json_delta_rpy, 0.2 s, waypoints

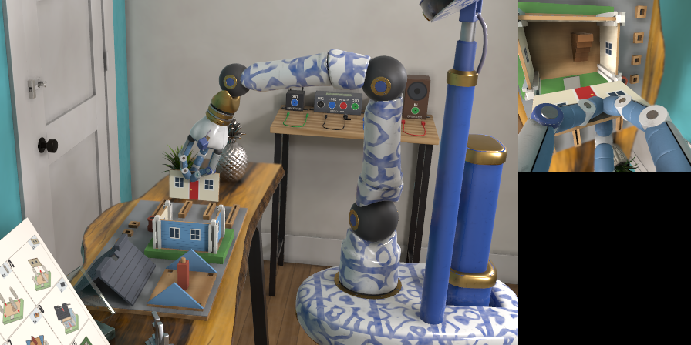R 486 -49 184, 40 -4 -92, 73 -59 35, 1, tips 0 -8 145, 6 2 146, -10 5 146. Base. Camera 316 1500 753, 1 -94 -34, -100 -2 3

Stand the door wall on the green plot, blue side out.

{"arm": {"position": {"x": 0.1, "y": -0.6, "z": -1.1}, "rotation": {"roll": -0.2, "pitch": -0.1, "yaw": 0.0}, "grip": 0.00, "thumb": {"thumb_x": 0.0, "thumb_y": 7.5, "thumb_z": -4.1}, "index": {"index_x": -12.2, "index_y": -5.2, "index_z": -7.7}, "middle": {"middle_x": 13.6, "middle_y": -7.5, "middle_z": -8.2}}, "base": {"forward": -0.1, "left": 0.1, "turn_left": 0.0}}
